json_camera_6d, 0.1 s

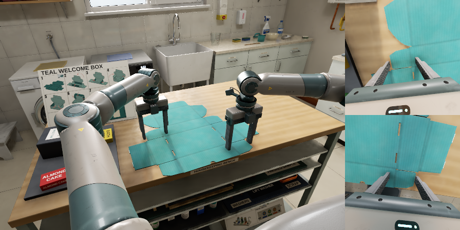R 269 114 810, 4 86 51, 94 -21 28, 91. L -78 81 896, 5 86 51, 94 -22 27, 91. Base. Camera 539, -5 -86 -51
{"right": {"position": [0.269, 0.114, 0.810], "rotation": [-0.345, -0.471, 0.812, 0.938, -0.211, 0.277], "gripper": 0.091}, "left": {"position": [-0.078, 0.081, 0.896], "rotation": [-0.348, -0.462, 0.816, 0.936, -0.221, 0.274], "gripper": 0.091}, "base": [0.000, 0.000, 0.000]}

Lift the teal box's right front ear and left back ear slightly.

{"right": {"position": [0.269, 0.126, 0.815], "rotation": [-0.345, -0.465, 0.815, 0.937, -0.215, 0.274], "gripper": 0.087}, "left": {"position": [-0.076, 0.092, 0.902], "rotation": [-0.348, -0.467, 0.813, 0.936, -0.216, 0.277], "gripper": 0.087}, "base": [0.000, 0.000, 0.000]}
